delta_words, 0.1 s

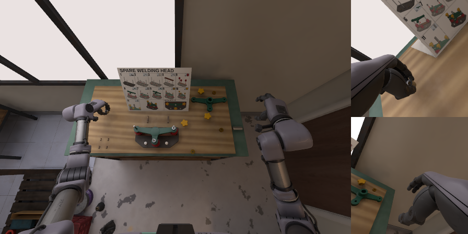R 380 542 252, 7 94 33, 19 -34 92, 67, tips 15 7 124, 24 87 126, 5 90 125, -11 40 66, -27 38 59. L -454 785 347, 0 100 0, -28 0 -96, 12, tips 15 -33 124, 22 -60 125, 5 -60 126, -12 -43 56, -28 -40 51. Base. Head 0 69. Camera 853, 0 93 36, 100 0 0

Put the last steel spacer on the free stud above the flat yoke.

R right 0 tipaway 0 close 9t500506500i500496500m500495500r500500499l500500500 L right 40 up 30 near 24 cw 3 tipright 1 close 12t501485495i500506498m500507497r500500500l500500499 B500500500
